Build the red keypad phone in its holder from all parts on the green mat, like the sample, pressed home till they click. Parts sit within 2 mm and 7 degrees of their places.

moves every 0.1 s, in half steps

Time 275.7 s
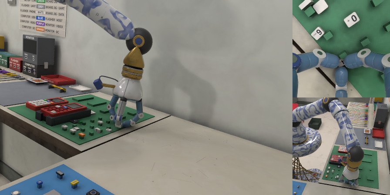C514 R490566416491599495516506599009t500488632i511507633m489507632e421471418

R493482499e491494504
R478474499
R461472499500498500500t500508494m513492490
R440472502501498497500
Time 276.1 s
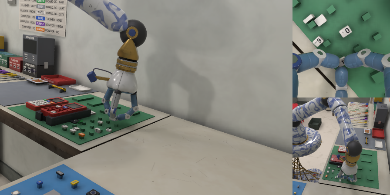C514 R484561416492600495515506599009t500488633i511507633m489507632e416467418

R424478504502496495500
R411482505501496493500i488493491m511493492
R407484505501496493500i487492490m512492490e418442496
R406486503502496495500e417446490
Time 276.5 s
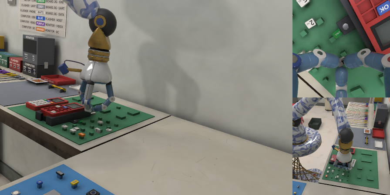C514 R465557417498600498513503599009t500488633i511507633m489507633e400453417

R404490504502494495500e420450482
R410492504500496496500
R417494505501496497500
R433498505
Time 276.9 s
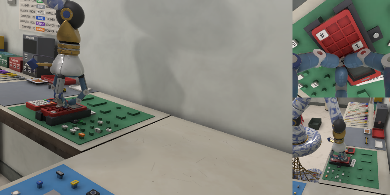C514 R446556418501600500509500600009t500488633i511507633m489507632e384443412

R447500503t500507495i489494492m511494492
R464502502t500506496i491495493m509495493
R478502501498500501500
hold
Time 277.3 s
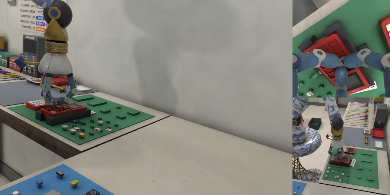C514 R439556418501600499509501600009t500488633i511507633m489507633e379440409

hold
hold
R500506500
R501512502
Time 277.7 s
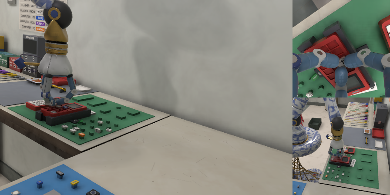C514 R440557418501600499509501600009t500488633i511507633m489507633e379440409

R501514502
R500510500
R500506500
R500504500t500504497i493496495m507496495
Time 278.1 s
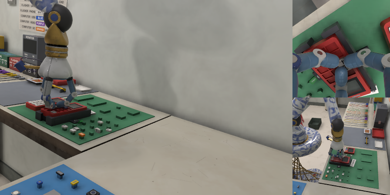C514 R440559418501600499509501600009t500488633i511507633m489507632e380441410

Rt500502499i497499499m502499499
Rt500499500i501500500m499500500
Ri501501500m499501500
Rt500498500i502501500m498501500
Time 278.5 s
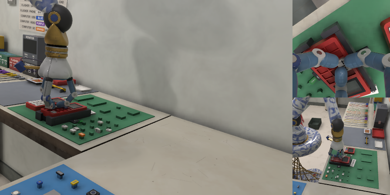C514 R440559419501600499509501600010t500487633i511507633m489506632e380441410

R500498500
R500494500t500503500i498498500m501499501
R499494498t500505500i496497500m503498501
R497494499t500505500m504498500
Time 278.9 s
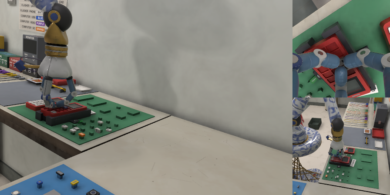C514 R439558418501600499509501600007t500490633i510506633m489506633e380441410

Rt500505500i495497500m504498500
Rt500505500i495497500m505498500
Rt500505500i495497500m504498500
R500502500m505497500
